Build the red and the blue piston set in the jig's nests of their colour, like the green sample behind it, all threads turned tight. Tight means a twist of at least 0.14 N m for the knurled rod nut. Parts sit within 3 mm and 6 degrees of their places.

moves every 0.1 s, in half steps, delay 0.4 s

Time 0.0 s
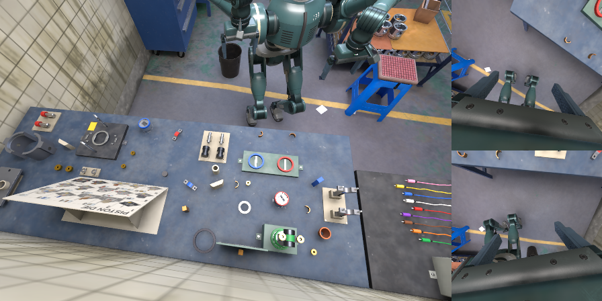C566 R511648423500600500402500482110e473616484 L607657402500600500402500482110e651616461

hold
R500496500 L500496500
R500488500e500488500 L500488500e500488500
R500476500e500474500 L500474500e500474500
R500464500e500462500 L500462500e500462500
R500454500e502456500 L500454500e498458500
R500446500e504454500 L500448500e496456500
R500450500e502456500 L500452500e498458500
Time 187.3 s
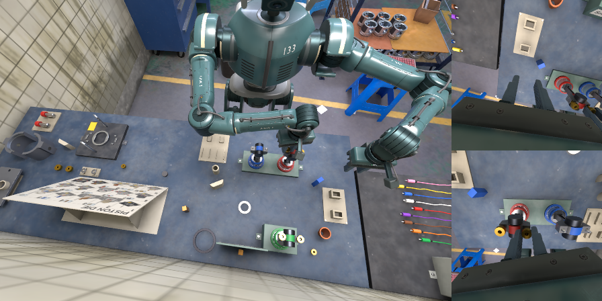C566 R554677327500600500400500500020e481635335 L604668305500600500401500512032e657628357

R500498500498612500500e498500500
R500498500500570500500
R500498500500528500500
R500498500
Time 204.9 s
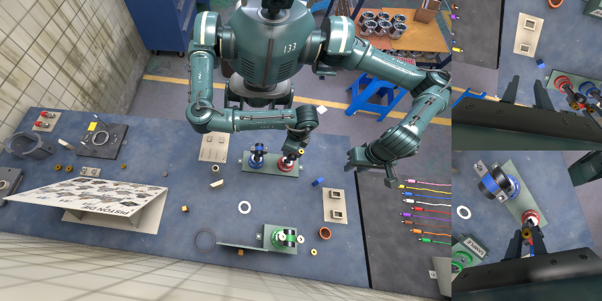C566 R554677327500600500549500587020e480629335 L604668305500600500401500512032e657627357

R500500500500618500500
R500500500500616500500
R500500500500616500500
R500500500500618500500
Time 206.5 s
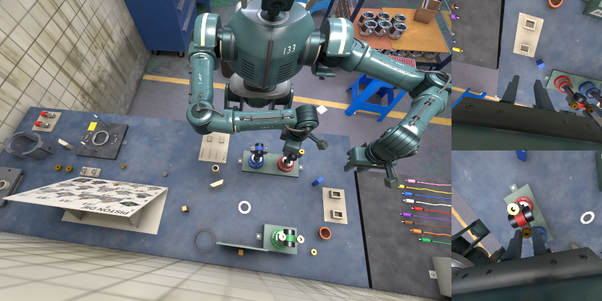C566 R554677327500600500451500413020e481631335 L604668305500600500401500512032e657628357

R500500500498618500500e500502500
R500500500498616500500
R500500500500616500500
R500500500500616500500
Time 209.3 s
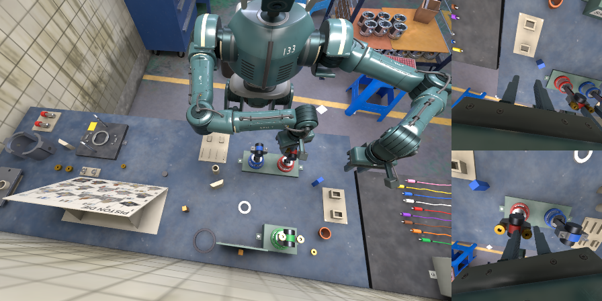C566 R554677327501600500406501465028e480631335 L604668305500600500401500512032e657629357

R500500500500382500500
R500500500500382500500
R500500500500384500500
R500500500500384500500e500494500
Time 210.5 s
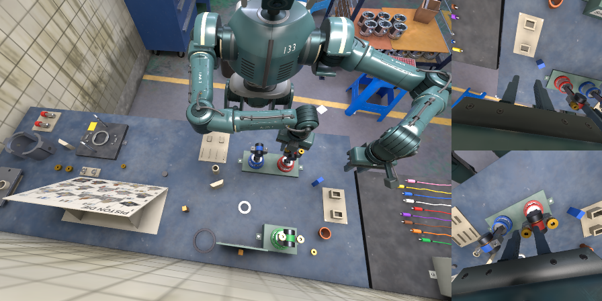C566 R554677327500600500597500475028e480630335 L604668305500600500401500512032e657628357

R500500500502384500472
R500500500502416500500
R500500500500462500500
hold
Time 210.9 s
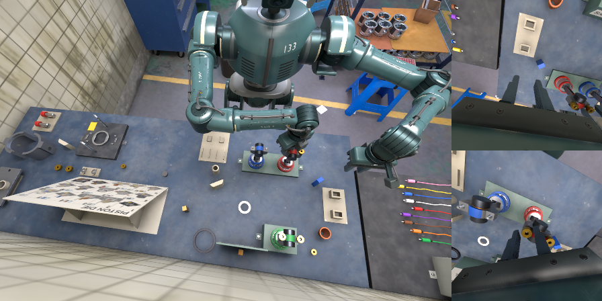C566 R554677327500600500583500555028e480629335 L604668305500600500401500512032e657627357

hold
hold
R500500500500544500500
R500500500500588500500
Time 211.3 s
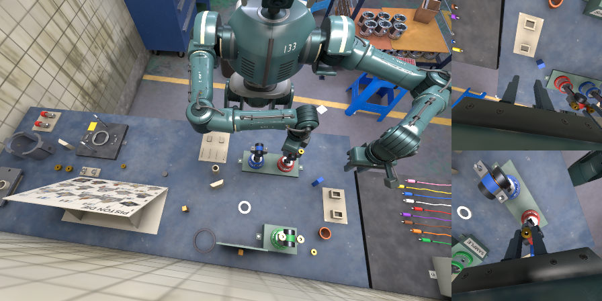C566 R554677327500600500547500588020e480629335 L604668305500600500401500512032e657627357

R500500500500608500500
R500500500500608500500
R500500500500608500500e498502500
R500500500500608500500
R500500500498608500500
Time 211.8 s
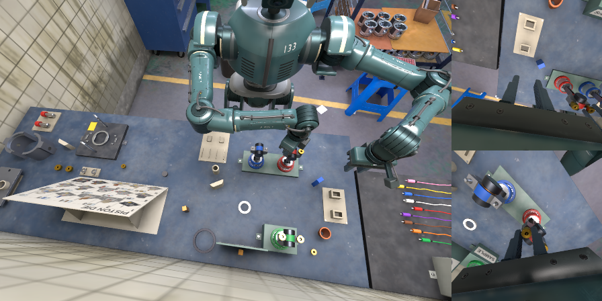C566 R554677327500600500578500562020e481630335 L604668305500600500401500512032e657627357

R500500500498608500500
R500500500500608500500e500502500
R502500500500608498500
R502500500500610500500
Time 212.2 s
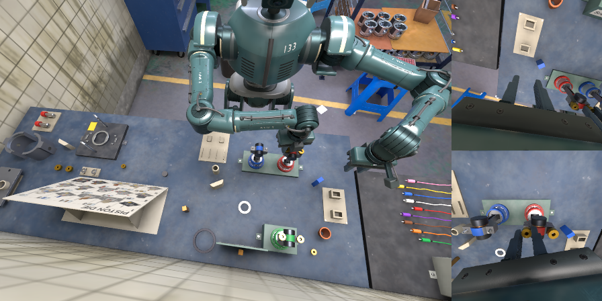C566 R554677327500600501600500499020e481630335 L604668305500600500401500512032e657627357

R500500500500610500500
R500500500500608500500
R500500500498608500500e498500500
R500500500498608500500
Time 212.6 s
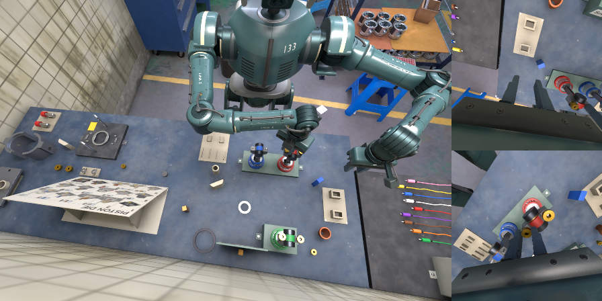C566 R554677327500600500570500429020e481631335 L604668305500600500401500512032e657627357

R500500500500608500500
R500500498500608500500
R502500498500608500500
R502500500498610500500
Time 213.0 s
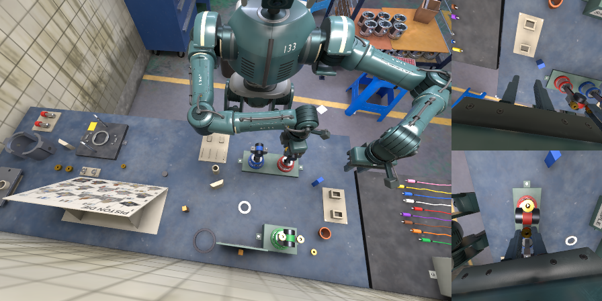C566 R554677328500600500499500400020e481633335 L604668305500600500401500512032e657627357

R500500500498604500500e500502500
R498500500500580500500
R500500500500472500500
hold
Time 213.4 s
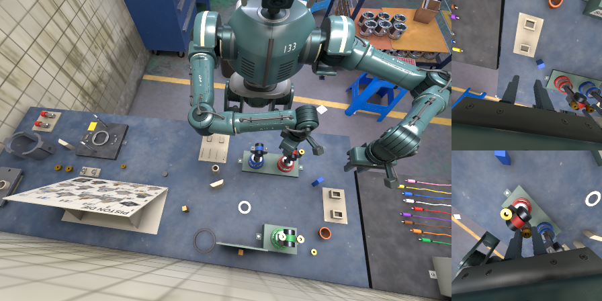C566 R554677327500600501429501430020e481635335 L604668305500600500401500512032e657627357

hold
hold
hold
R500500502500510500500
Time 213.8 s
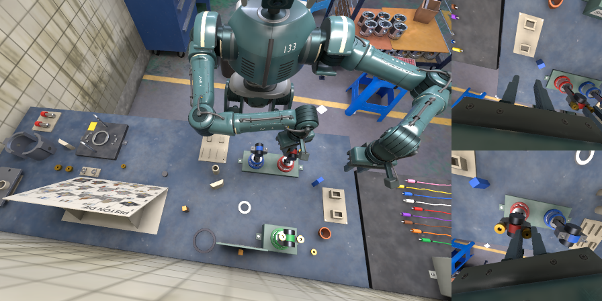C566 R554677327500600500408500461019e481635335 L604668305500600500401500512032e657627357

R500500502500520500500
R500500500500526500500
R500500498500524500500
R500500498500516500500
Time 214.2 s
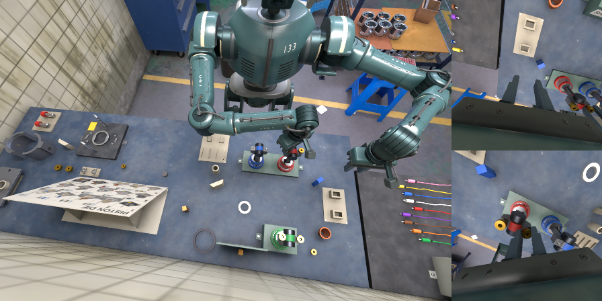C566 R554677327500600500413500451019e481635335 L604668305500600500401500512032e657627357

hold
R500500500500504500500
hold
hold
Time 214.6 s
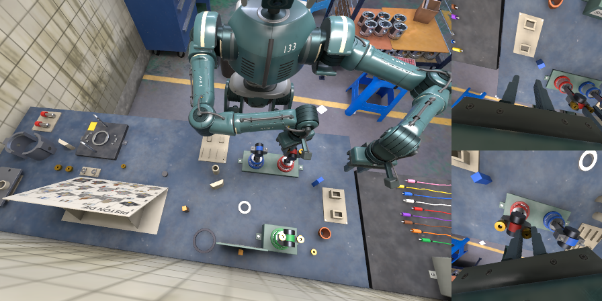C566 R554677328500600500406500465019e481635335 L604668305500600500401500512032e657627357

R500500500500492500500
R500500500500484500513
R500500500500486500500
hold
hold
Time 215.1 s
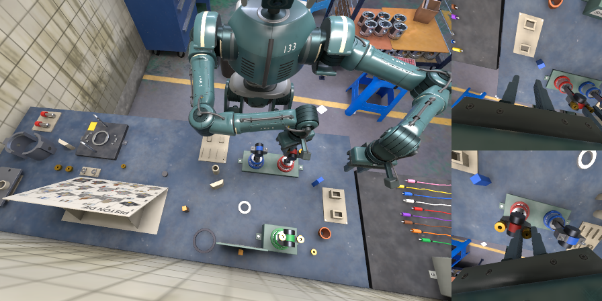C566 R554677328500600500406500467019e481635335 L604668305500600500401500512032e657627357

R500496500
R500480500e500482498
R496464498e498462496
R478458499e479460496
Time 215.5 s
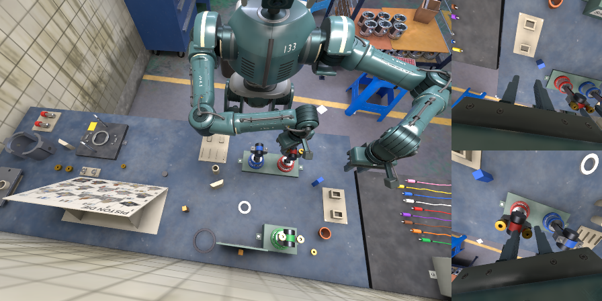C566 R554677328500600500409500459032e481635335 L604668305500600500401500512032e657627357

R454464499500500500504e451460497
R419476499
R391486500
R375496500e378484522
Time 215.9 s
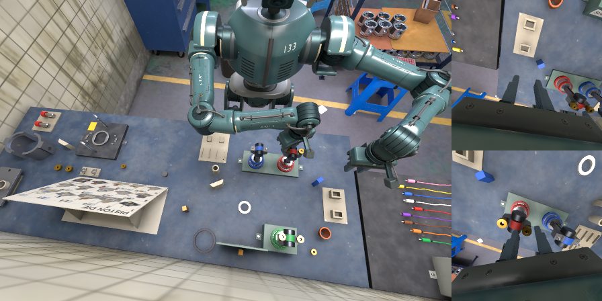C566 R554673327500600500409500459032e481631335 L604668305500600500401500512032e657627357

R371504501502502502500e377478534
R371508501e378492544
R371510501e384508556
R373510500500502500500e391508565
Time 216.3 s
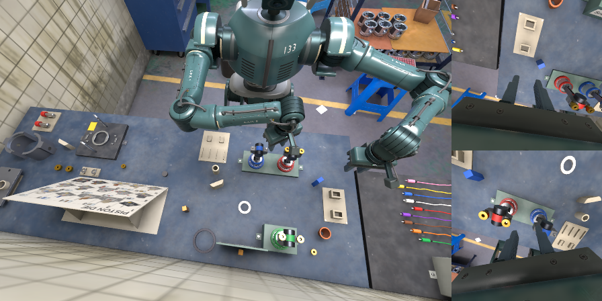C566 R539668327500600500409500460036e466627336 L604668305500600500401500512032e657628357

R373512500
R373514500500502502500
R371514499
R373516500502502502500
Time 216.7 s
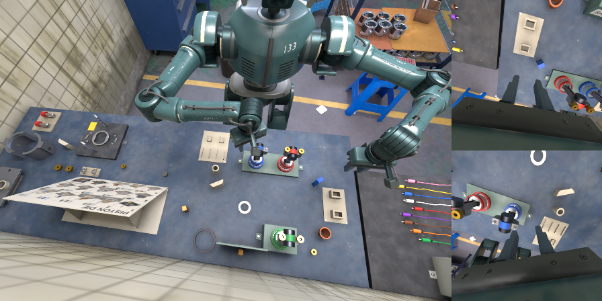C566 R512669328500600500408500460036e440625345 L604668305500600500401500512032e657627357

R373516500
R373518500500502500500
R373518500500504500500e454496592
R373520500e465492582
